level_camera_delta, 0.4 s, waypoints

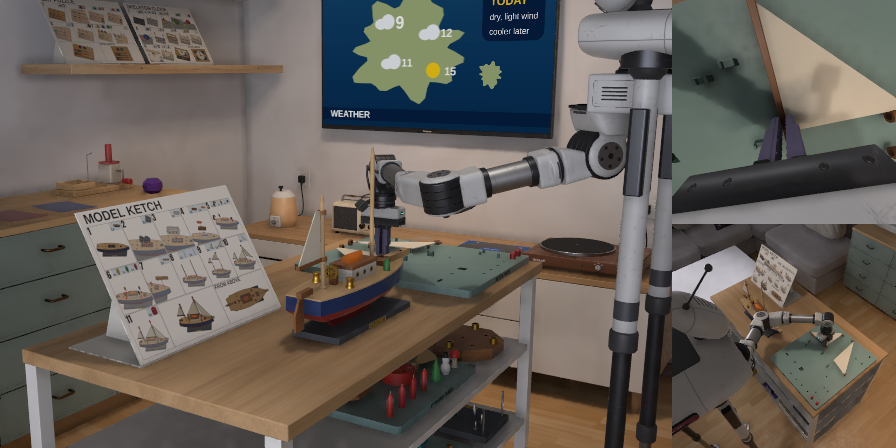R 124 475 2059, 0 100 0, -85 0 53, 7. Base. Camera 521, 0 19 98, 100 0 0

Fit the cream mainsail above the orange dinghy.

R500492500500500500493 B500500500
